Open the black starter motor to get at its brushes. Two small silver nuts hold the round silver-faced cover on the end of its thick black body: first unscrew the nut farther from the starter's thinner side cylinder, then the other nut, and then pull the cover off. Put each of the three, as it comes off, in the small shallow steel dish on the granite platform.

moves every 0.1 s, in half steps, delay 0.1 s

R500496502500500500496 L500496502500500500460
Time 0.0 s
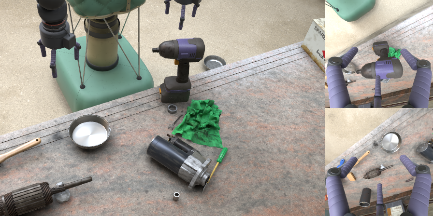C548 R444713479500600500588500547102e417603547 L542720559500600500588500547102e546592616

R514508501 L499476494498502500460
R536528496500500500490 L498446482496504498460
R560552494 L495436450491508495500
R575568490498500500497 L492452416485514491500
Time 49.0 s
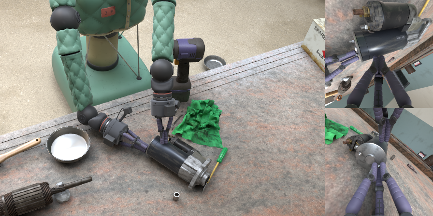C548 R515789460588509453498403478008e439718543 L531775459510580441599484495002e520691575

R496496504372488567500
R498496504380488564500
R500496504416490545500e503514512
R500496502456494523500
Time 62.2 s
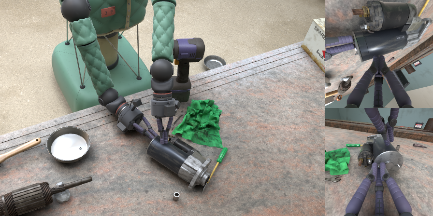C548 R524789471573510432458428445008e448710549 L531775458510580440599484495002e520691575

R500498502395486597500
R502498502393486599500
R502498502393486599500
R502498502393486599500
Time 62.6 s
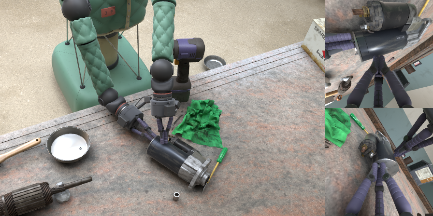C548 R524789471573509432523403511008e448712552 L531775458510580440599484495002e520691575

R502498502401488592510
R502498500430490565507
hold
R502498500489498511500
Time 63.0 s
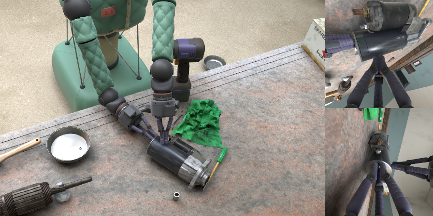C548 R524789471573509433552428547008e448714555 L531775458510580440599483495002e520691575

hold
hold
R500494500508500495500
R498494500539504466500
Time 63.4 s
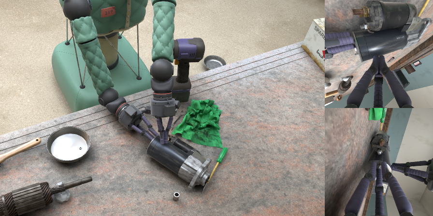C548 R524789471573510432553429547015e448714555 L531775458510580440599484495002e520691575

R498494500572510434500
R498496502596514412500
R498498502605514403500
R500496502607514401500
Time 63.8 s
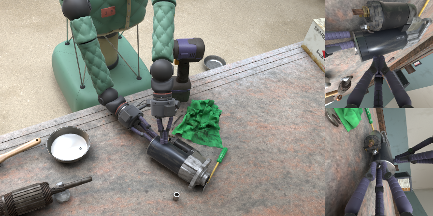C548 R523789471573510432505401492015e448711552 L531775458510580440599484495002e520691575

R500498500607514401500
R502498502607514403500
R504496500599512408485
R504496500570508437500
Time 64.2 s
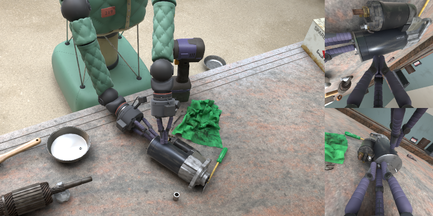C548 R523789471573510432456431443015e448710548 L531775458510580440599484495002e520691575

R502496500535504468500
R502498500511502491500
hold
R502498500
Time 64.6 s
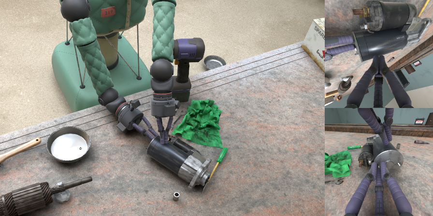C548 R524789471573510432446448434010e448709548 L531775458510580440599484495002e520691575

hold
hold
R502498500493498507500
R502498500463494534500
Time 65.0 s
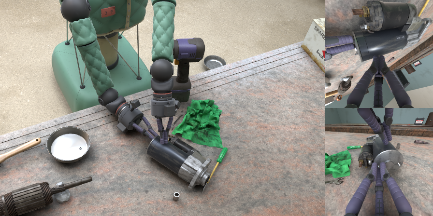C548 R524789471573510433448445435009e448709548 L531775458510580440599484495002e520691575

R502498500428490566500
R502498502403488590500
R502498500393488597500e503516526
R502498502393486599500
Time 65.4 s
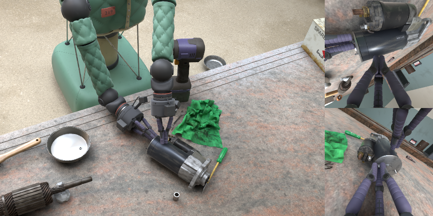C548 R524789471573509432485406471008e448711550 L531775458510580440599484495002e520691575

R502498502393486599500
R502498500394486601500
R502498500399486595510
R502498500430490565507
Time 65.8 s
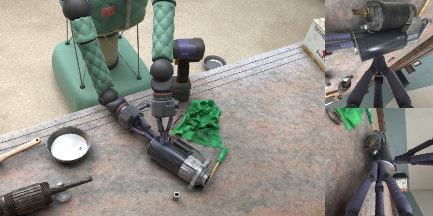C548 R524789471573509432542416534008e448713554 L531775458510580440599483495002e520691575

R502498500465494534500
hold
R500494498504502498500
R500494500535506466500
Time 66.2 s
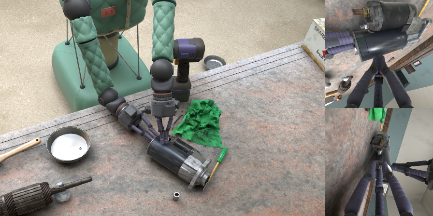C548 R524789471573510432552427545015e448714555 L531775458510580440599484495002e520691575

R498494502572510434500
R498496502598512412500
R498496502605514403500
R500496502605514401500
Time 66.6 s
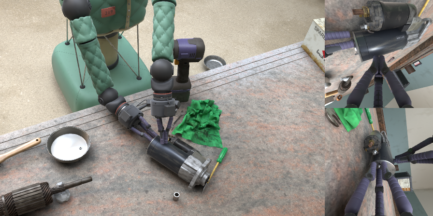C548 R523789471573510432513401500015e447711552 L531775458510580440599484495002e520691575

R500498502607514401500
R502498500607514403500
R504498498601512407485
R504496498570508437500
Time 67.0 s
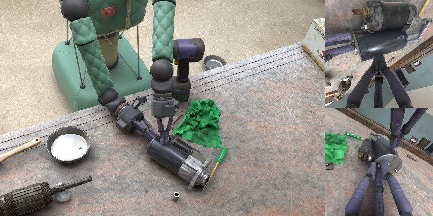C548 R524789471573510432456431443015e448710549 L531775458510580440599484495002e520691575

R502496500535504468500
R500500500511502491500
hold
hold
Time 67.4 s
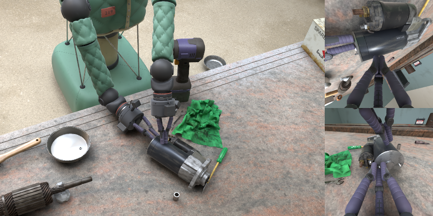C548 R524789471573509433446447434011e448709548 L531775458510580440599484495002e520691575

R498498500495500507500
R498498500463496534500
R498498500428492568500
R498498500403488590500
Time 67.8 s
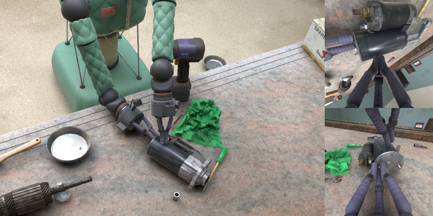C548 R524789471573510432464421450010e448710549 L531775458510580440599484495002e520691575

R498498500395486597500
R498498500393486599500
R500498502393486599500
R500498502393488599500e503518532
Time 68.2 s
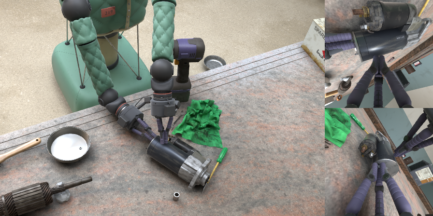C548 R524789471573510432515401503008e448712552 L531775458510580440599484495002e520691575

R500496502399486595507
R500496502428490566500
R500496502463494534500
hold
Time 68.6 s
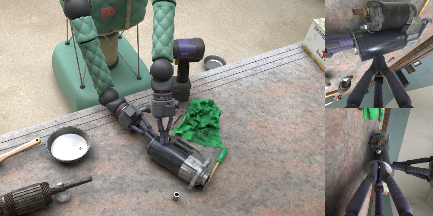C548 R524789471573509432552428546009e448714556 L531775458510580440599484495002e520691575

hold
hold
R500498500508500495500
R500498502537504466500
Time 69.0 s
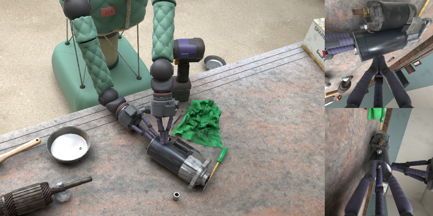C548 R523789471573510432552427545015e448714556 L531775458510580440599484495002e520691575

R498498502572508434500
R498498504596512412500
R498496502605514405500
R500496502607514403500
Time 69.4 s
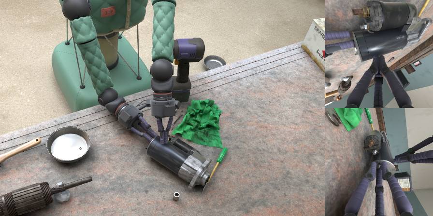C548 R523789472573510432513401500015e447712552 L531775458510580440599484495002e520691575

R502496502607514403500
R504498500607514401500
R504496500599514408485
R504496500570510435500
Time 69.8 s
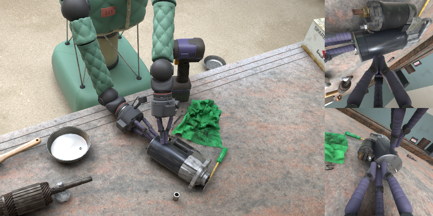C548 R524789471573510432456431443015e448710549 L531775458510580440599484495002e520691575

R502496500535504468500
hold
hold
hold
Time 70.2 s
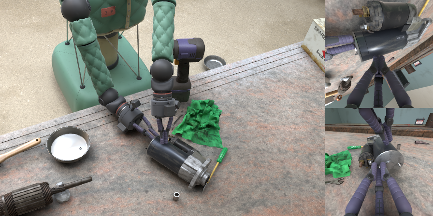C548 R524789471573510433447447434010e448709548 L531775458510580440599484495002e520691575

R500498500495500507500
R500498500463496534500
R498498500428492566500
R498498500404488588500
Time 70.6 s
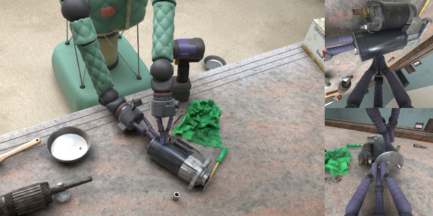C548 R524789471573509433459427445010e448710549 L531775458510580440599484495002e520691575

R498498500397486597500
R500498502395486599500
R500498502393486599500
R500498502393486597500
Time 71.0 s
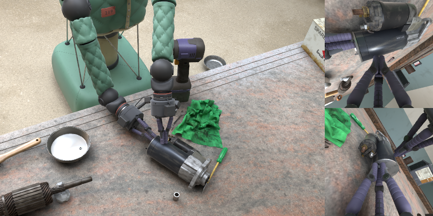C548 R524789471573510432516401503008e448712552 L531775458510580440599483495002e520691575

R500498502399486593500
R500496502430490565500
R500496502465494536500
hold
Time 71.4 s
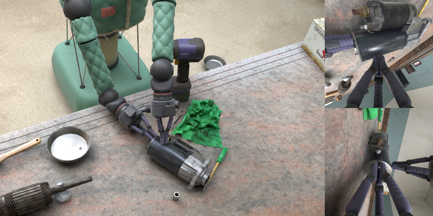C548 R524789471573509432552428546008e448714555 L531775458510580440599484495002e520691575

hold
hold
R500498502500500500510
R500498502500500500507
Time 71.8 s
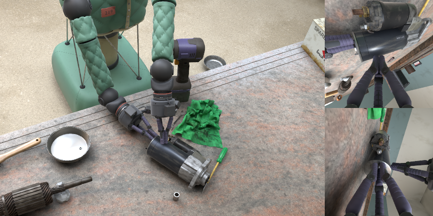C548 R524789471573510432553429547008e448713555 L531775458510580440599484495002e520691575

hold
hold
R500494498506500495500
R500496500535504466500
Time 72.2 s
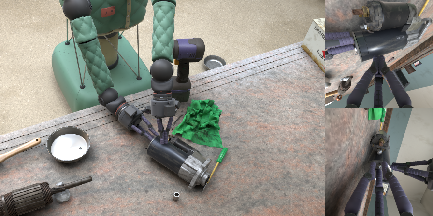C548 R523789471573510432552428546015e448713555 L531775458510580440599484495002e520691575

R498496502570510435500
R498498502596512412500
R498496502605514405500
R500496502607514403500
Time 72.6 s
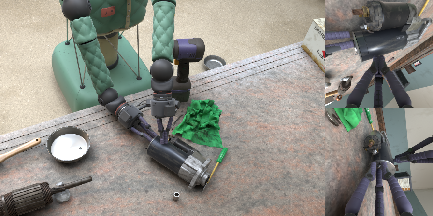C548 R523789471573510432513401500015e447711552 L531775458510580440599484495002e520691575

R502498502607514403500
R504498500607514401500
R504496500601512407485
R502496500570508435500
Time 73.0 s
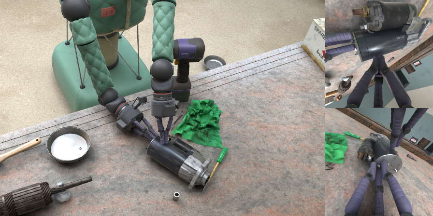C548 R524789471573510432456431443015e448710548 L531775458510580440599484495002e520691575

R502496500535504468500
R500500500
hold
R500498500
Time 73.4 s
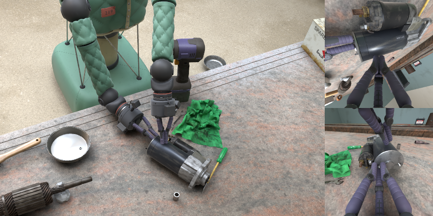C548 R524789471573510433446447434010e448709548 L531775458510580440599483495002e520691575

R500498500495500507500
R500498500463496534500
R500498500428492566500
R500498500404488588500
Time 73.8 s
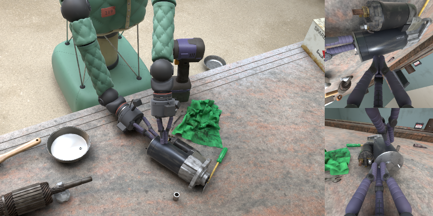C548 R524789471573509433459427445009e448710549 L531775458510580440599484495002e520691575

R500498500397488597500
R500498500395486599500
R500498502393486599500e501516528
R500496502393486599500
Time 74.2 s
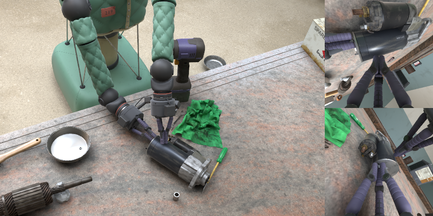C548 R524789471573509432523403511008e448712552 L531775458510580440599483495002e520691575

R500496502399488593510
R500496502430490565507
R500496502465494534500
hold
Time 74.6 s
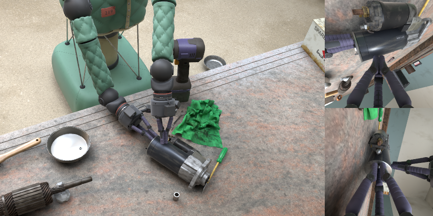C548 R524789472573510432552428546018e448714556 L531775458510580440599483495002e520691575

R500496498504500498500
R500496502535504468500
R498498504572508434500
R498498504598512412500
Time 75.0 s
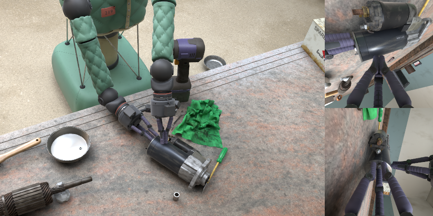C548 R523789471573510433540414531015e448713554 L531775458510580440599484495002e520691575

R498498502605514403500
R500496502605514403500
R502498502607514403500
R504496500607514403500
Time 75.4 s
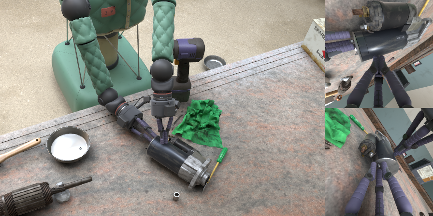C548 R523789471573510433483407468015e447710550 L531775458510580440599484495002e520691575

R504496498601514407485
R504496500570510435500
hold
R500500500511502491500
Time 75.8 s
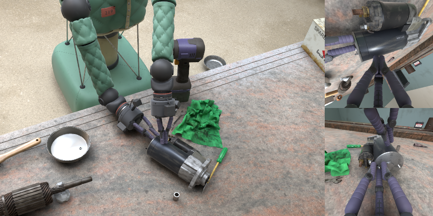C548 R524789471573509433447446435013e448709548 L531775458510579440599483495002e520691575

hold
hold
R498498500493500507500
R498498500463496534500
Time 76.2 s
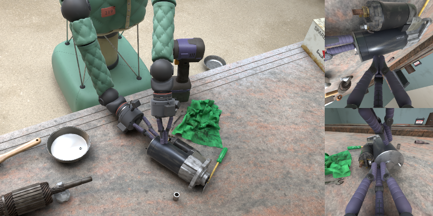C548 R524789471573510432448444435010e448709548 L531775458510580440599484495002e520691575

R498498500428490566500
R498498500404488588500
R498498500395486597500
R498498500393488599500
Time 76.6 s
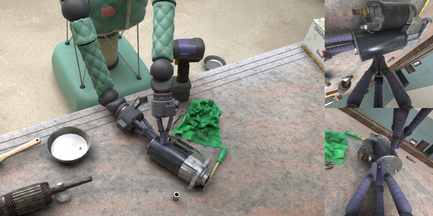C548 R524789471573509432484406470009e448711550 L531775458510580440599484495002e520691575

R500498500392486601500
R500498502393486599500
R500498502399486595507
R500496502430490565500
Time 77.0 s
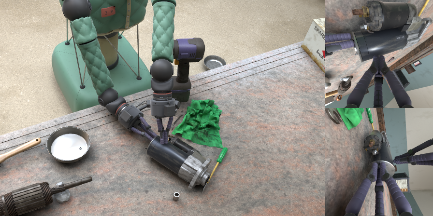C548 R524789471573509432542416534008e448713554 L531775458510580440599483495002e520691575

R500496502465496534500
R500496502489498511500
R500496500504500498500
R500496502537504468500
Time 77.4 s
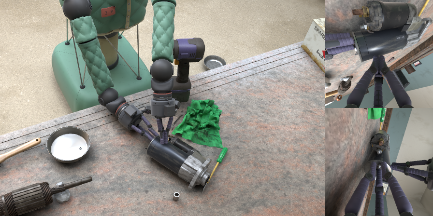C548 R523789471573510432552429546015e448713555 L531775458510580440599484495002e520691575

R498498502572508434500
R498496502596512412500
R498498504605514403500
R500496502607514403500
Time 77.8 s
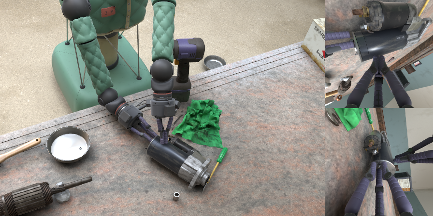C548 R523789471573510432513401500015e447711552 L531775458510580440599484495002e520691575

R502498502607514403500
R502498500607514403500
R504496500599514408485
R504496498570510435500
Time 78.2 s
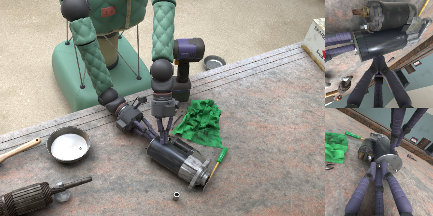C548 R523789471573510433457430443015e447709548 L531775458510580440599484495002e520691575

R502496500
hold
hold
R502498502500500500500
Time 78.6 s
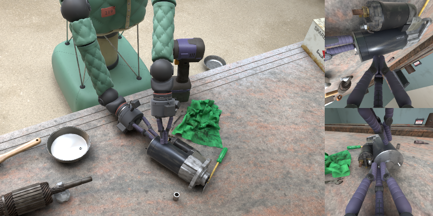C548 R523789471573510432446447434009e448709548 L531775458510580440599483495002e520691575

R502498502495498507500
R502498502463494534500
R500496502428490566500
R500496502404488588500
